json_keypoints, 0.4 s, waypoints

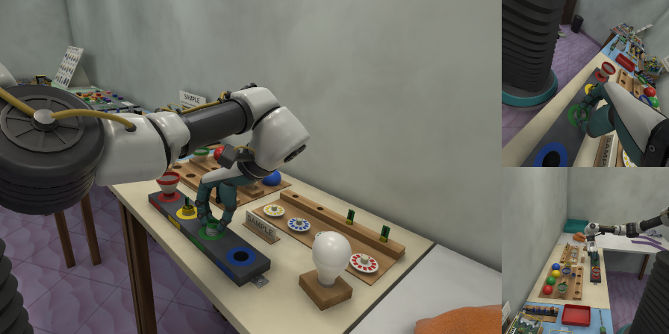R 361 -449 43, -14 6 -99, 19 98 3, 19, tips 15 29 124, 24 63 125, 6 63 125, -10 42 56, -22 42 51. Base. Camera -51 -738 372, 82 42 -39, 48 -88 4
{"arm": {"points": [377.3, -456.1, 161.5, 356.7, -468.8, 42.4, 364.3, -430.1, 43.5], "thumb": [15.0, 28.8, 124.1], "index": [23.7, 63.4, 125.4], "middle": [5.9, 63.3, 125.3], "ring": [-10.4, 42.3, 56.0], "little": [-22.1, 42.1, 50.7]}, "base": [0.0, 0.0, 0.000]}

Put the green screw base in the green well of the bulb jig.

{"arm": {"points": [369.8, -453.3, 159.3, 355.5, -460.1, 39.7, 360.2, -435.8, 40.3], "thumb": [15.1, 35.9, 122.6], "index": [23.1, 59.2, 124.2], "middle": [5.9, 59.5, 124.0], "ring": [-10.6, 42.5, 55.9], "little": [-21.4, 41.2, 51.2]}}
